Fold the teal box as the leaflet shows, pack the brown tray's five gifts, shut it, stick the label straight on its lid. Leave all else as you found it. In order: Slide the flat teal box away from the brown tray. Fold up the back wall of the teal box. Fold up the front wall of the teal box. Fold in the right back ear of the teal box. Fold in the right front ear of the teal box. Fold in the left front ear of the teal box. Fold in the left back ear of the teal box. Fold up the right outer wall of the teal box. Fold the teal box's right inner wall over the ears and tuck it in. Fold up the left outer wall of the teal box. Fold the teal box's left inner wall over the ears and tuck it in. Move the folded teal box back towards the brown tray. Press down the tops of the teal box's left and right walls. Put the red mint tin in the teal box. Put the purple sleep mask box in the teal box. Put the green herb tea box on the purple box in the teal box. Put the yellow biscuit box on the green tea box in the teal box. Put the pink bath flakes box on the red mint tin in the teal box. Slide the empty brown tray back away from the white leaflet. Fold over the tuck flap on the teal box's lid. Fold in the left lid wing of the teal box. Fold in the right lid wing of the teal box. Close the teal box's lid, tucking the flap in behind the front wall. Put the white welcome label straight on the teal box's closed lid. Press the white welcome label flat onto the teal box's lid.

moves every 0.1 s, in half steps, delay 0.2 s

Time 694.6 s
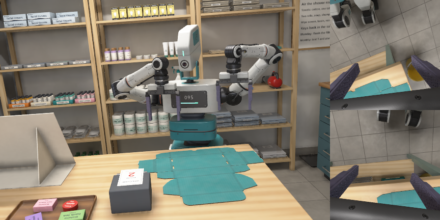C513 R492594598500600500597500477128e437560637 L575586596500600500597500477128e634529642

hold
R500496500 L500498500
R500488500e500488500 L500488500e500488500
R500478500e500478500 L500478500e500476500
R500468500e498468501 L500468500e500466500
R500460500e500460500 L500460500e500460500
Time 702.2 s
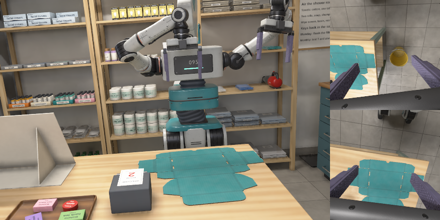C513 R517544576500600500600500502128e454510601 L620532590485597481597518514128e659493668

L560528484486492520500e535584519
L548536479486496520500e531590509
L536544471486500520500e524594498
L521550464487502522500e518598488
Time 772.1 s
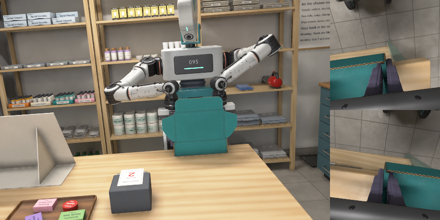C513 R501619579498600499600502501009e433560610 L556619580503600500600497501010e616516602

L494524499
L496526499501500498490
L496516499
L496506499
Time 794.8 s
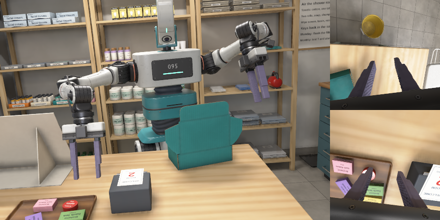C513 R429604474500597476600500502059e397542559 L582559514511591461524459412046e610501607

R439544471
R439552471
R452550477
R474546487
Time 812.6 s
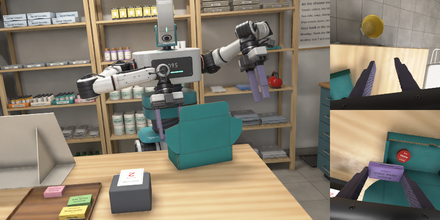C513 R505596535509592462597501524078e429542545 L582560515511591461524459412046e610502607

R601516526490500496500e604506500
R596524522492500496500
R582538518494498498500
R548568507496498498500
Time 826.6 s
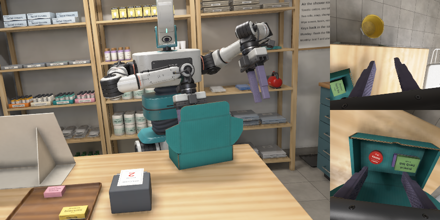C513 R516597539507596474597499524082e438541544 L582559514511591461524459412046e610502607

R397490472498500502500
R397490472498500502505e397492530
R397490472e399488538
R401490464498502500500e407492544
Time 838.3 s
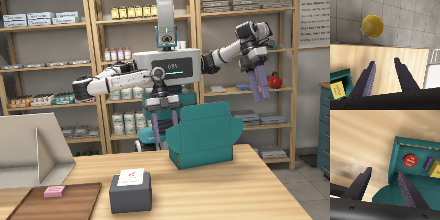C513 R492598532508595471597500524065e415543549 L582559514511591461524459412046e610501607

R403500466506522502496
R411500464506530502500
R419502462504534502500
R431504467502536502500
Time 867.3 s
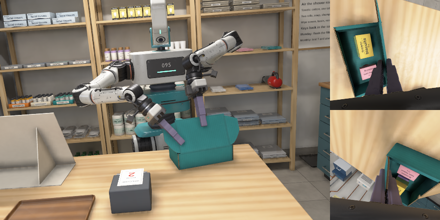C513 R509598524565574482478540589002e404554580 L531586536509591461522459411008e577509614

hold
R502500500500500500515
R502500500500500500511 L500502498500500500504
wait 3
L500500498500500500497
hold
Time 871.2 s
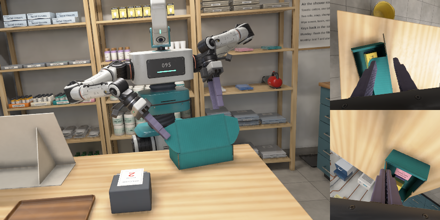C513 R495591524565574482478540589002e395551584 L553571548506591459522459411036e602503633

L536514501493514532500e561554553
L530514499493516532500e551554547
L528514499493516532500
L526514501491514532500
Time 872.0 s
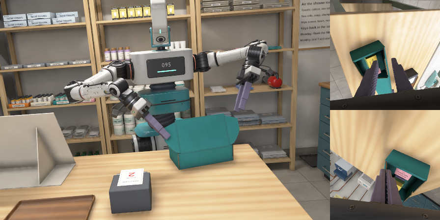C513 R495591524565574482478540589002e395551584 L570577548456577454521460411032e621526651

L461558463e481514460
L471542473498500498500
L484522486
hold
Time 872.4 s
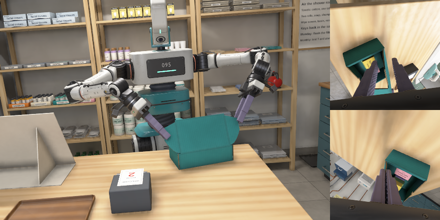C513 R495591524565574483478540589002e395551584 L564588542450574455522460411035e619531644

hold
L500500500500500500478
L500500500
hold
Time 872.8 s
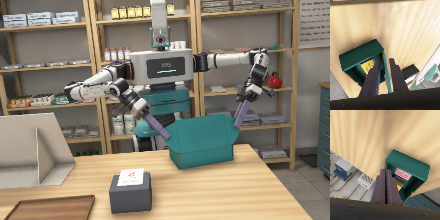C513 R495591524565574483478540589002e395551584 L562591540451574454521459411012e617531642

hold
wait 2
R500500502504514496500 L498500502502486506500
R502502504510528492500 L496500504506472512500
R502502506510532490500 L496500506506468514500
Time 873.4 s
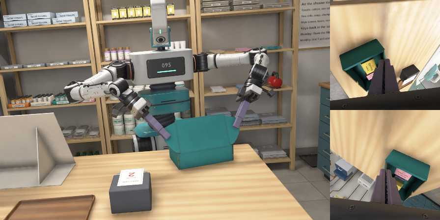C513 R495591524565574482480540589002e394551585 L562591540451574454523460411002e618531643

R502502506510532492500 L496500504506468514500
R502502506512532492500 L496502502506468514500
R504502504512532492500 L496500502508468512500e500472506
R504500504512534492500 L494500502508466512500
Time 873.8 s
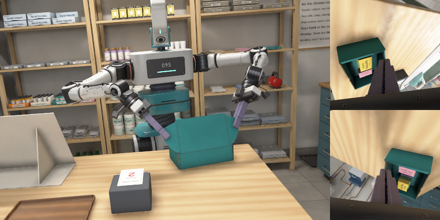C513 R495591525565570472506533594002e390552587 L562591541456571445548467419002e620529647

R504500504510534494500 L494500502508466512500
R506502504510532494500 L492500502508468510500
R506502502512532496500 L492500502508468510500
R506500504510534496500 L492500502508466510500e488476488
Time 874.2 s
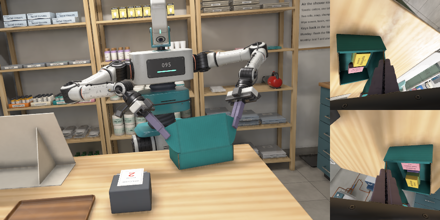C513 R496591526561569461532523592002e390552588 L561591542464569438570477433002e619522647

R506500504510534496500 L492500500506466510500e488482486
R508500504510534496500 L490500500506466508500
R508500502508534496500 L490500500506466508500
R510500502506534496500e530504483 L490500500506466508500
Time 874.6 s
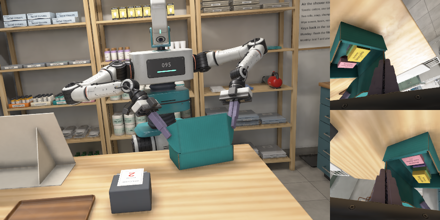C513 R497591527554570453553515584002e392553587 L559591542474570434585485450002e617519645

R510498504508534496500e534502481 L490498500506466508500
R508498504506534496500e538504481 L490498500504466508500
R508500504504534496500 L490500500504466506500
R508502506502534496500 L490502502500466506500
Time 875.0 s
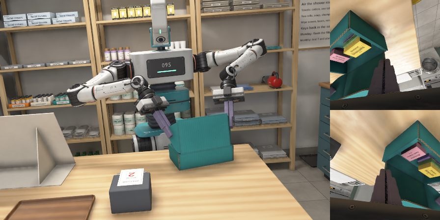C513 R500591527541572444576507564002e400555582 L557591542490572431597492478002e613520639

R510502506498534494500 L488502502496466506500
R510504508496534494500 L488504502494466506500e475504465
R508504508494532494500 L488504504492466506500e467504461
R508506510492530492500 L488506506490470504500
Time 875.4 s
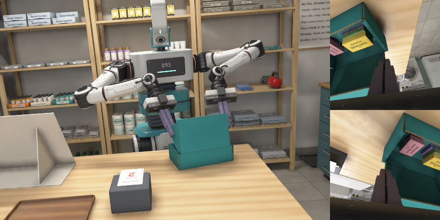C513 R501591529529571436590503544002e408557579 L555591542504571429600496501002e610522633

R506508512488526492500 L490508510486474502500
R502512514478514492500 L494512514476486500500
R496516516470504493500 L496518518470496493500
R494520516466500493500 L496520518466500491500
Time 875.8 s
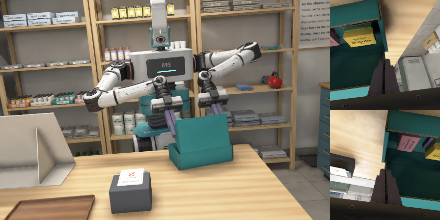C513 R503592531517564425598499522002e417562578 L552592543519564426597500525002e603524625

R496520514466500493500 L498520516466500493500e486548486
R496520512466502493500e496530516 L498522514466500493500e482548484
R496518512468502493500 L496520512470500493500
R498512506482500496500 L498514508482500496500
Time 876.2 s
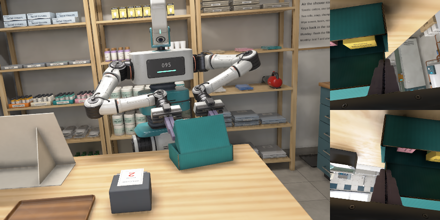C513 R502597535520539410598498521002e414571583 L551596547524539411596501526002e600537621

R500504502
R500500500500502500500
hold
hold
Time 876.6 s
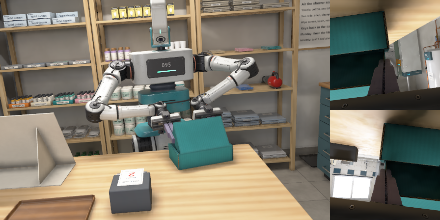C513 R502599536521527406598498522002e414574585 L551598548525527407597502526002e598541620

L500502502500500502515
L500502502500500502512
hold
hold
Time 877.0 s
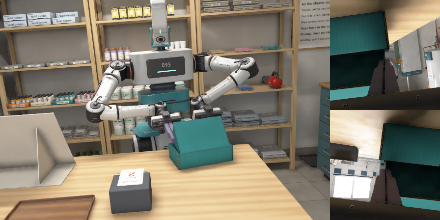C513 R502599536521527406598498521002e414574585 L551598548525527407597502526002e598541620

hold
hold
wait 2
L500498502
L496492522
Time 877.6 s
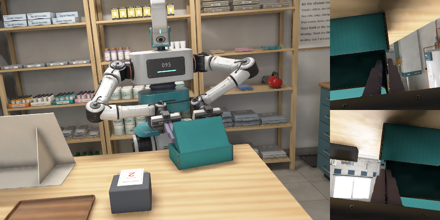C513 R502599536521528406598497521002e414574585 L551599548525527407597502526014e598542620

L489486542
L487484552e498500498
L493486550e498496498
L523490536502500500500e528492523
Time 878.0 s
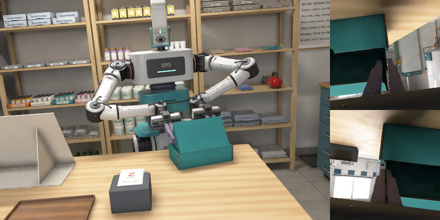C513 R502599536521528406598497521002e414574585 L549597555524528407597502526014e599542620

L554492519506500500496e559498555
R502500500 L552484499516500502500e565474561
Re502500500 L534474487528502507495e545442551
L518468480532502509500e531430541
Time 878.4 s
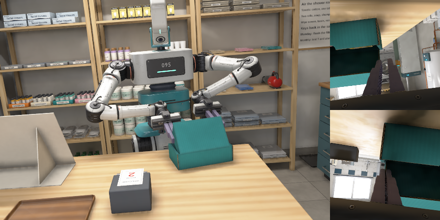C513 R502599536520528406598498521002e414574585 L556594562524532408597502526014e608539630

L510468480534504509490e521434536
L510468480536504509500e511438530
L510468482536502509500e506442524
L506468482534502509500e500448516
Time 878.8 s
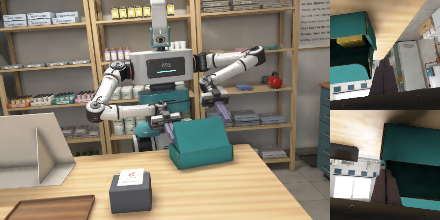C513 R502599536521528406598498521002e414574584 L560587557520554418597501524000e614524638

L500470484534502509500
L492474486534502509500
L482478488534502509500
L472482489536500509500
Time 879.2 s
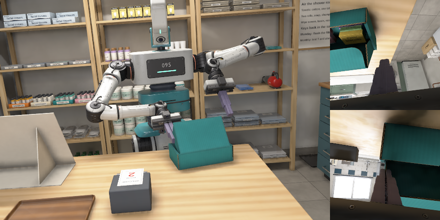C513 R502599536521528406598498521002e414574584 L561580553514575435597501523000e611514639

L466486493536500507500
L460488493534500507500
L460488493534498507500e443484453
L460488493534498507500
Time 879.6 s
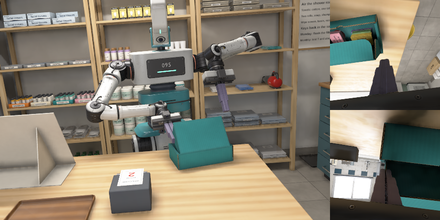C513 R502599536521528406598498521002e415574584 L555576551509588454597501523000e605511632

L458486493534500507500
L452494491534500507500
L444502487532500507500
L436518481530500507500
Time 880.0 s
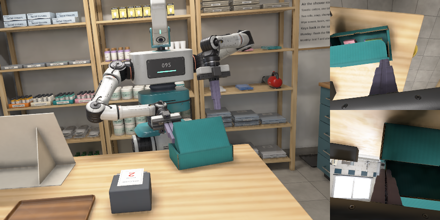C513 R502599536521528406598498521002e415574584 L546573550505598480597500523000e591509621

L434530477528500507500
L454534485518498504500
L484530494
L502518496
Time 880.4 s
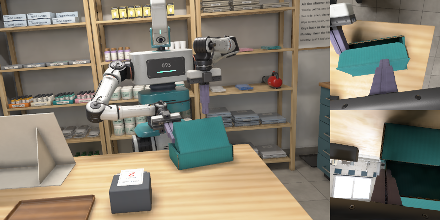C513 R502599536521528406598498521002e415574584 L531578546499600506597500523000e566517607

L502508498498500500500
hold
hold
R500500500500500500514
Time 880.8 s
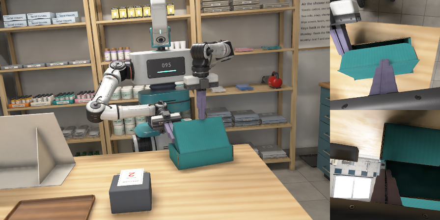C513 R502599536520528406598498521002e415574584 L530581545499600507597500523000e566518607

R500500500500500500512
hold
hold
hold
hold
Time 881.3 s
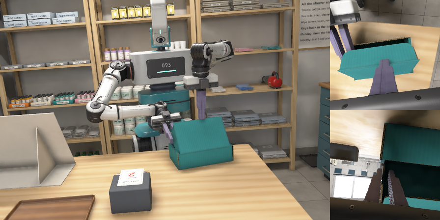C513 R502599536520527406598498521016e415574584 L530581545499600507597500523000e566518607

R498498508
R493492526
R489488542
R487486548e498502502
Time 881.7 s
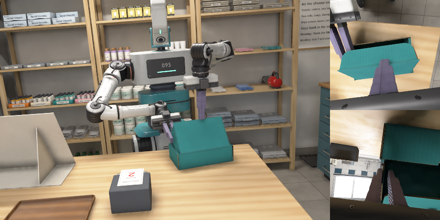C513 R501598539521528406598498521014e414575585 L530581545499600507597500523000e566518607

R487486548500500500500
R489486546
R499482542498496500493
R519468526490488500500
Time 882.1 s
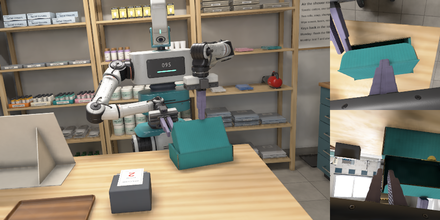C513 R498595550521528406598498521014e414576586 L530581545499600507597500523000e566518607

R542458513484482498486e510484486
R560458507486480498500e522482482
R568464501492482500500e532486485
R566476495496486500500e536488487
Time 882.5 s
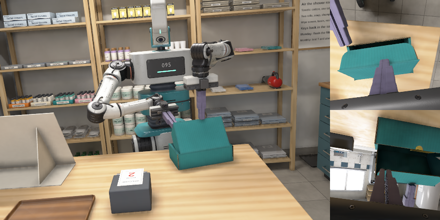C513 R507586554533519407594499533000e417574584 L530581545499600507597500523000e566518607

R556488489498490500500
R532508485
R510518482
hold
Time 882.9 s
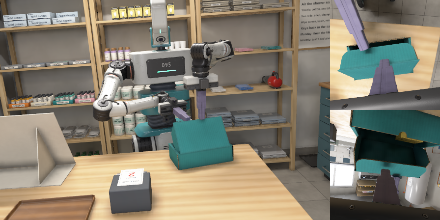C513 R518583553539517410592500540000e423572582 L530581545499600507597500523000e566518607

R500504498
hold
hold
R500514500498500498500 L500510504
R500526500496500498500 L498516510
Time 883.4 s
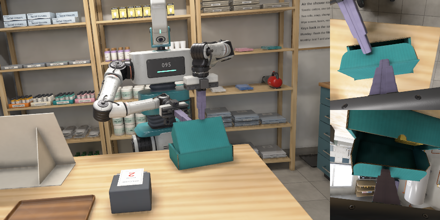C513 R519585551539517410592500540000e423573582 L530581545499600507597500523000e566518607

R498530502494500498500 L498518510
R498532500494500496500e500514508 L498520510500500500500
R500540498492500496500e502516508 L498530516e520502504
R500544498490500496500e504520512 L496536520
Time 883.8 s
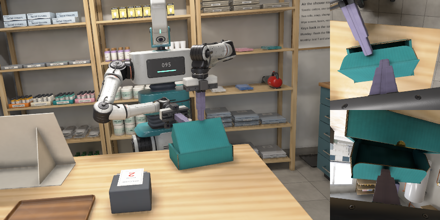C513 R519590551540514409592500540000e423575584 L529583548499600507597500523000e569519608

R500540502494500498500 L498536522
R500534504 L498534518
R500524502500500500500 L498530514
R500514502 L500526510
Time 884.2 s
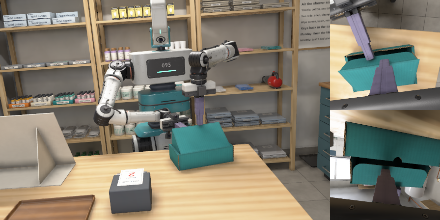C513 R518599552540507409592500540000e423580587 L528590552499600506597500523000e574520609

R500506502 L500516506
hold
hold
hold
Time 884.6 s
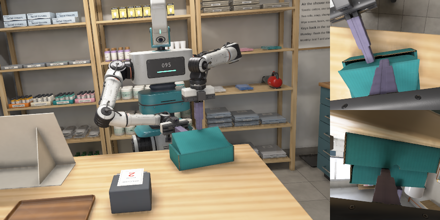C513 R518602552540507409592500540000e423581587 L528594554498600506597500523000e575522609

L502502500
R498498502
R488494516
R475492528498500504500 L502504500
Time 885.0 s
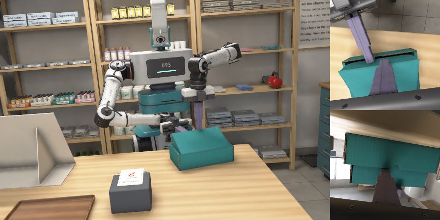C513 R518602552540507409592500540000e423581587 L528594554498600506597500523000e575522609

R453492527492500516500e468490499 L502518500
R434494517485498526500e452474495 L502534502
R428498505483498532500e442470497 L500540500
R430498497483500534514e444470499 L500536498500500500500
